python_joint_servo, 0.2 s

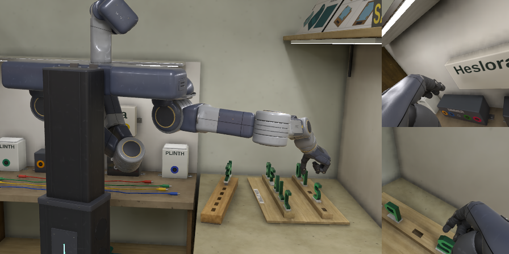R joints 98 88 -99 84 72 -38 65, 462 -605 1021, 40 22 -89, 49 -87 0, 24, tips 15 19 124, 15 74 126, 7 43 74, -10 40 66, -21 40 59. L joints -77 62 47 132 -95 -81 10, 387 228 1182, 34 20 -92, -53 -77 -36, 96, tips 15 12 123, 21 -106 124, 4 -106 125, -13 -107 122, -28 -104 102. Torso joints 634. Base. Camera -1126 -643 1462, 94 29 -19, 30 -95 3
right.servo_j([1.710, 1.541, -1.730, 1.462, 1.253, -0.669, 1.138])
right.gripper.move(0.024)
right.move_thumb(0.015, 0.019, 0.124)
right.move_index(0.015, 0.074, 0.126)
right.move_middle(0.007, 0.043, 0.074)
right.move_ring(-0.010, 0.040, 0.066)
right.move_little(-0.021, 0.040, 0.059)
left.servo_j([-1.336, 1.083, 0.814, 2.311, -1.660, -1.416, 0.181])
left.gripper.move(0.096)
left.move_thumb(0.015, 0.012, 0.123)
left.move_index(0.021, -0.106, 0.124)
left.move_middle(0.004, -0.106, 0.125)
left.move_ring(-0.013, -0.107, 0.122)
left.move_little(-0.028, -0.104, 0.102)
torso.move(0.634)
base.move(0.000, 0.000, 0.000)

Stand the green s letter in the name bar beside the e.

right.servo_j([1.722, 1.505, -1.726, 1.461, 1.110, -0.677, 1.348])
right.move_middle(0.007, 0.043, 0.073)
